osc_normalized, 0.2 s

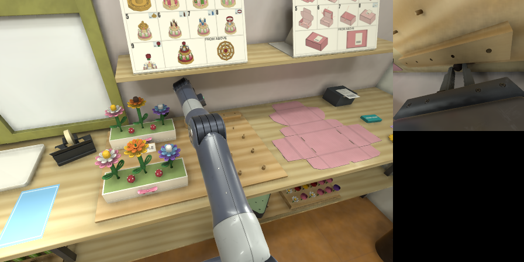R 797 -82 52, 26 -42 -87, 12 91 -41, 21. Base. Head -14 41. Camera 24 133 634, 73 -18 -66, -24 -97 0

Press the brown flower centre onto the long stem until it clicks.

[-0.009, 0.001, 0.082, 0.001, -0.098, 0.000, 0.73, 0.000, 0.000, 0.000, 0.000, 0.000]
